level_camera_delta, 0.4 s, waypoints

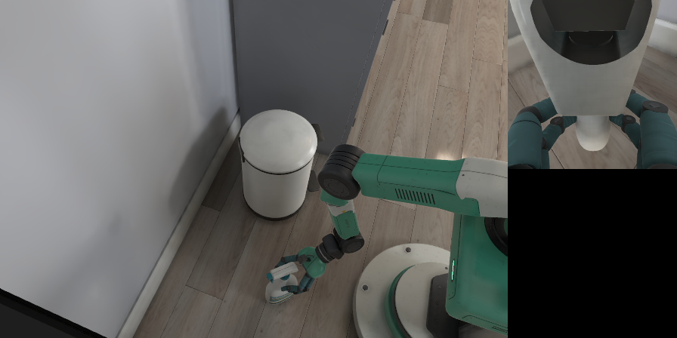R 83 1193 345, -72 61 -33, -42 0 91, 30, tips 19 -22 146, 18 24 146, -18 29 146, -18 -28 146. Camera 1336, -1 84 54, 100 1 0

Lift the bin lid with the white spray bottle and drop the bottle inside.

R500468500499499501483t500530485i500459478m500455478r500543480
